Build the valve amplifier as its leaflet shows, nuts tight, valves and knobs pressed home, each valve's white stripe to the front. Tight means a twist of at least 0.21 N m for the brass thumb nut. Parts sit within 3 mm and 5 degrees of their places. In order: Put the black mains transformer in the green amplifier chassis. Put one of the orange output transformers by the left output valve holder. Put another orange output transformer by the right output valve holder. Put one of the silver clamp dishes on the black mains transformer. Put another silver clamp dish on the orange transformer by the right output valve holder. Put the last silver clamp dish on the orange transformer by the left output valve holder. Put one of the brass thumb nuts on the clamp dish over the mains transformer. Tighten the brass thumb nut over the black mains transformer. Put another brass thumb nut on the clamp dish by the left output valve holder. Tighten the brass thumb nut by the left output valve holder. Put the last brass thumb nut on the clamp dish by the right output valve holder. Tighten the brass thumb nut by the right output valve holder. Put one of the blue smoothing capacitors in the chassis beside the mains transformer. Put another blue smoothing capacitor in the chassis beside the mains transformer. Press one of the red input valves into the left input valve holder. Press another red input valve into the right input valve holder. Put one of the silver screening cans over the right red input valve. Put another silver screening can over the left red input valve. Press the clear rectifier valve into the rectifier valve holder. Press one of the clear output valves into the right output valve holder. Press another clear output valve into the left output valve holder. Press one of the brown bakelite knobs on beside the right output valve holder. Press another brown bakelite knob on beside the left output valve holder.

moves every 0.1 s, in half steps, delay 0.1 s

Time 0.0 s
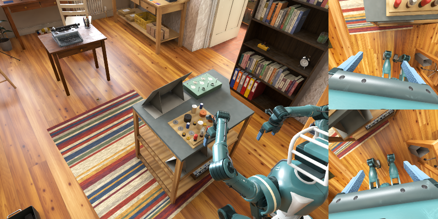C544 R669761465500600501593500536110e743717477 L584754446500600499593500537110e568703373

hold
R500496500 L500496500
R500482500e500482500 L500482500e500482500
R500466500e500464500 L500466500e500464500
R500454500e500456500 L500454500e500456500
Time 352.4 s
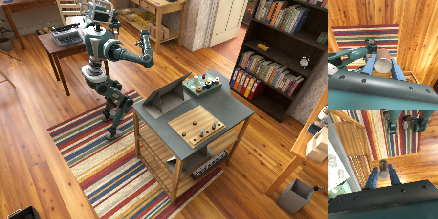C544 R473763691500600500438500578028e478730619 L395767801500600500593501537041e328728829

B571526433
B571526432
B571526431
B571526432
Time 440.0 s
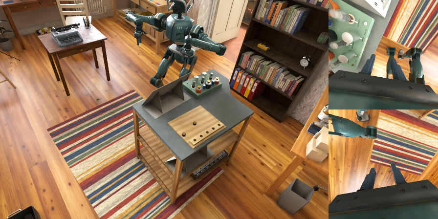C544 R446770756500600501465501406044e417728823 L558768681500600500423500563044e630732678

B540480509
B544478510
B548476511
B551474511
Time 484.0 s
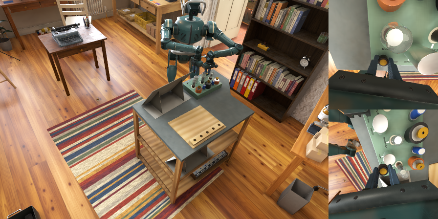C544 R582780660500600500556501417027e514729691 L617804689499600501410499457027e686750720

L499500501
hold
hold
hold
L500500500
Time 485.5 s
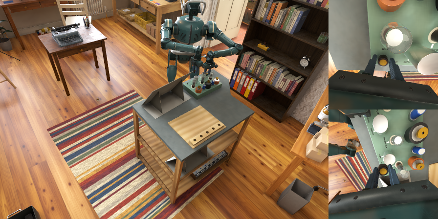C544 R581780660500600500556500417027e514730691 L617805689499600501410499457035e686750720

hold
R497470497500490500500 L500460500
R494444495500476500500 L504420504
R487450491500452500500 L522406514
R481474485500428500500 L544410526
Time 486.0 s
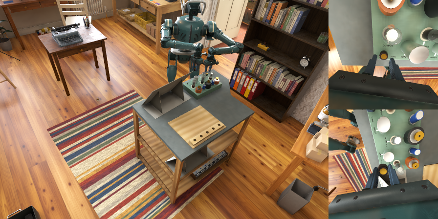C544 R580771659500600500571500429027e513725691 L619791690499600500410499457035e688744721

R479484481499418499500 L561418534
R479484481499416499500 L569426541
R478484483499416499500 L569432543
R478486483499416499500 L564438539
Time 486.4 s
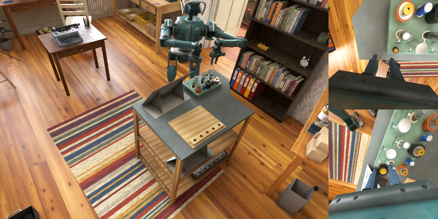C544 R576768655500600500597500477027e511724691 L631776697499600500410499457035e696738730

R476488481500416500500 L551454530
R476496481500418500500 L534470520
R481526483499422499500 L518484510
R482560484499430499500
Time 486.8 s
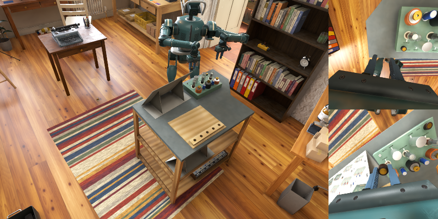C544 R570768651500600500590500544027e508725692 L641767703499600500410499457035e702733742

R487584491500454500500
R496590496500480500500
R500574500500494500500
R500550500
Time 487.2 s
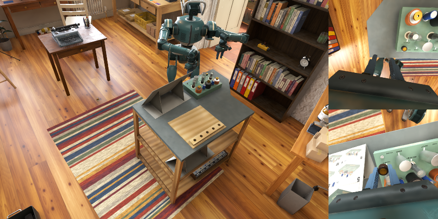C544 R569785650500600500578500562027e506732691 L641767703499600500410500457035e702733742

R500526500
hold
hold
hold
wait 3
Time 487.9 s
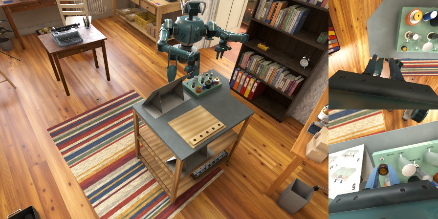C544 R569789650500600500578500562027e506735692 L641767703499600500410500457035e702733742

R499516501
R496532502
R494540503499500501500
R494538503
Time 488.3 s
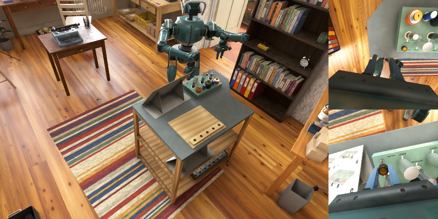C544 R568795650499600500578501562027e506738692 L641767703499600500410500457035e702733742

R496534502
R496530502
R497516500
R500506500
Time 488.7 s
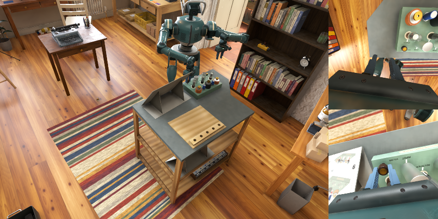C544 R567801651499600499578501562027e505741692 L641767703499600500410500457035e702733742

hold
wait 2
R501504501
R503508500499500501500
R501512499
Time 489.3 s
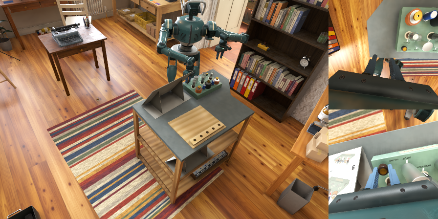C544 R567802651499600499578501562027e505741692 L641767703499600500410500457035e702733742

R499510499
hold
hold
R497508500500500500500
hold
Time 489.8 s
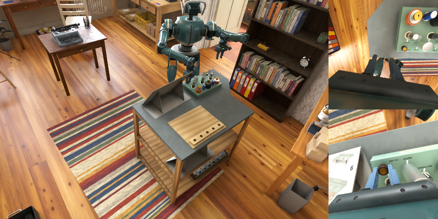C544 R568802650499600499578502563027e505742692 L641767703499600500410500457035e702733742

hold
R497498500
R499492501
R500490500
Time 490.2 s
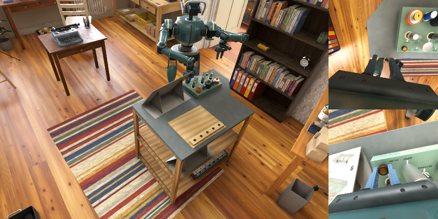C544 R567802650499600499578502562027e505741692 L641767703499600500410500457035e702733742

hold
hold
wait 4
R500504500
R499508501
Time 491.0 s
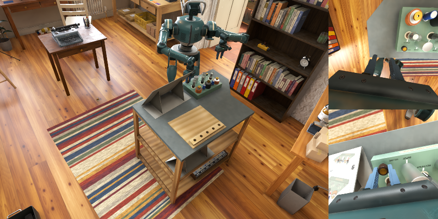C544 R567801650499600499578502562027e505741692 L641767703499600500410500457035e702733742

R497510500
R499510499
hold
hold
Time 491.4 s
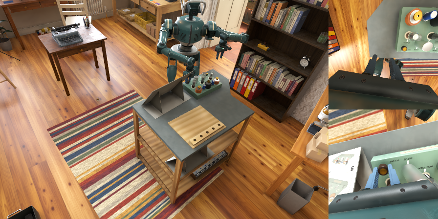C544 R567803651499600499578502563027e505742692 L641767703499600500410500457035e702733742

hold
R500500500
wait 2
R500502500
R500506500
R500510500
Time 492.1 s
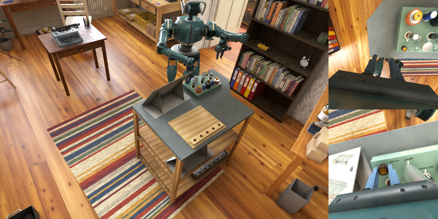C544 R567803651499600499578502563027e505742692 L641767703499600500410500457035e702733742

R500512500
R500512500
R500514500
R500520500
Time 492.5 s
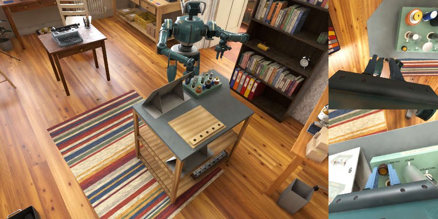C544 R567805651499600498578502563027e505743692 L641767703499600500410500457035e702733742

R500524500
R500528500
R499532499
L501502496500500500500
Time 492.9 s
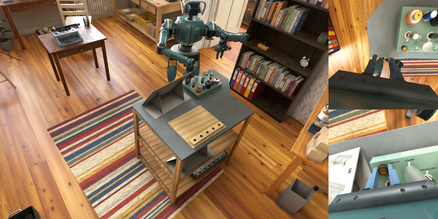C544 R567805651499600498578502563027e505743692 L641767703499600500410500457035e702733742

R500502497
R500500500
R500500500500500500500
L499498501
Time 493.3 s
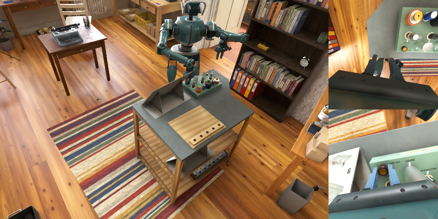C544 R567806651499600499578502563027e505743692 L641767703499600500410500457035e702733742

hold
hold
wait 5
R500500500500500500510
R500500500500500500508
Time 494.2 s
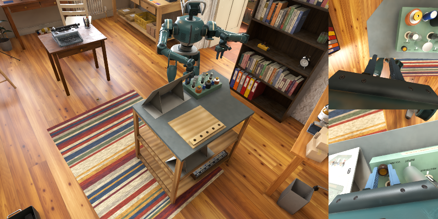C544 R567806651499600499578502563027e505743692 L641767703499600500410500457035e702733742

hold
hold
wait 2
R494470503
R486442509500500500540
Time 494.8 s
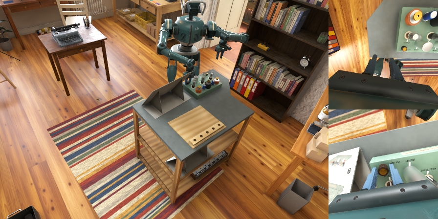C544 R567806651499600499578502563035e505742692 L641767703499600500410500457035e702733742

R463438529500500500540
R439450547500500500540
R425458556501500499533
R421464561503500500500
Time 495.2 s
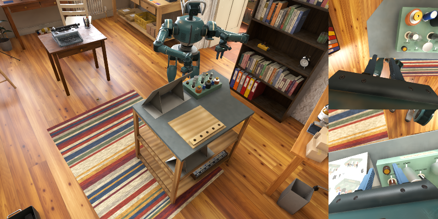C544 R560794656499600498578502563056e495738694 L641767703499600500410500457035e702733742

R420464562
R422464562
R422464562
R421464561
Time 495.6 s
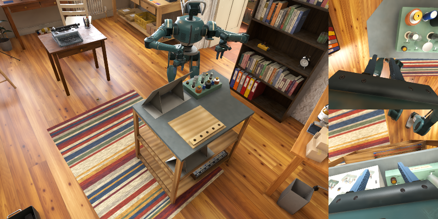C544 R541785672500600499578501563080e471734705 L641767703499600500410499457035e702733742

R420464562
R421464563
R421464561
R422466559
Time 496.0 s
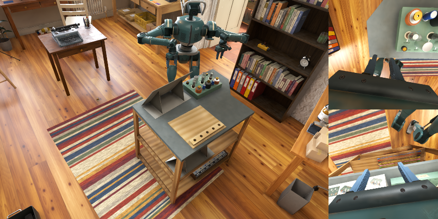C544 R524777686500600499578501563080e455731720 L641767703499600500410499457035e702733742

R425466559
R432468554
R447476541
R466486526
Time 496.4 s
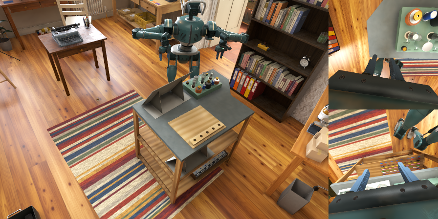C544 R509770698500600499578500563080e445729736 L641767703499600500410500457035e702733742

R484494512
hold
hold
R500500500
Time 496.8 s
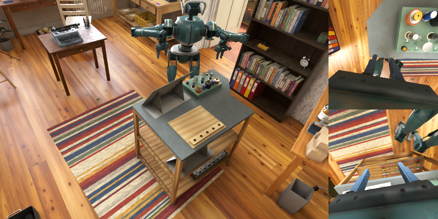C544 R506769701500600500578500563080e444729739 L641767703499600500410500457035e702733742

hold
hold
hold
hold
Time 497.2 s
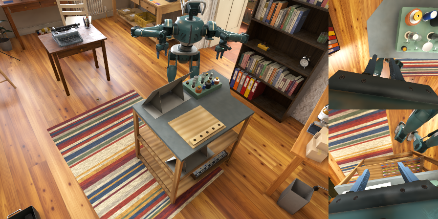C544 R506769701500600500578500563080e444729739 L641767703499600500410500457035e702733742

hold
hold
hold
hold
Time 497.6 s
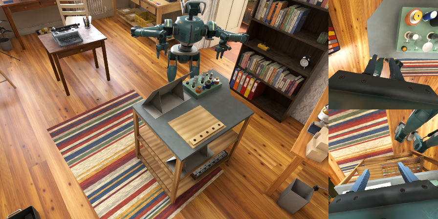C544 R506769701500600500578500563080e444729739 L641767703499600500410500457035e702733742

done
